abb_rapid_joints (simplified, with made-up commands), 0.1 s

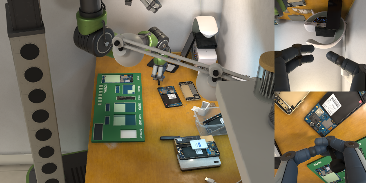R joints -32 -5 79 18 -37 153, 396 3 50, -2 0 -100, -66 -75 2, 0, tips 0 4 125, 12 -2 128, -12 3 128. L joints -18 -31 128 -46 -57 -61, 438 165 302, 71 -29 -64, 35 94 -4, 24, tips 0 21 130, 12 -20 130, -12 -20 130. Torso joints 792. Base. Camera -116 -1398 1054, 23 78 -58, 96 -28 0
T_ROB_R: MoveAbsJ [-32.2,-5.1,78.7,17.9,-37.2,153.4], v10, fine, tool0;
T_ROB_R: g_MoveTo 0.0;
T_ROB_R: Set_thumb [0.0,4.2,124.8];
T_ROB_R: Set_index [11.5,-1.9,128.2];
T_ROB_R: Set_middle [-11.5,2.9,127.9];
T_ROB_L: MoveAbsJ [-18.2,-31.2,128.2,-45.8,-56.7,-60.5], v10, fine, tool0;
T_ROB_L: g_MoveTo 23.6;
T_ROB_L: Set_thumb [0.0,20.9,129.5];
T_ROB_L: Set_index [11.5,-19.8,130.3];
T_ROB_L: Set_middle [-11.5,-19.7,130.3];
Set_torso [791.7];
Set_base [0.0,0.0,0.0];

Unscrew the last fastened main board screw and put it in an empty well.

T_ROB_R: MoveAbsJ [-32.3,-4.9,78.3,17.9,-36.9,153.4], v20, fine, tool0;
T_ROB_R: Set_thumb [0.0,18.0,112.1];
T_ROB_R: Set_index [11.5,-15.9,118.4];
T_ROB_R: Set_middle [-11.5,-8.7,120.2];
T_ROB_L: g_MoveTo 23.9;
T_ROB_L: Set_thumb [0.0,21.2,129.6];
T_ROB_L: Set_index [11.5,-19.5,130.5];
T_ROB_L: Set_middle [-11.5,-20.0,130.5];
Set_base [-0.1,0.0,0.0];
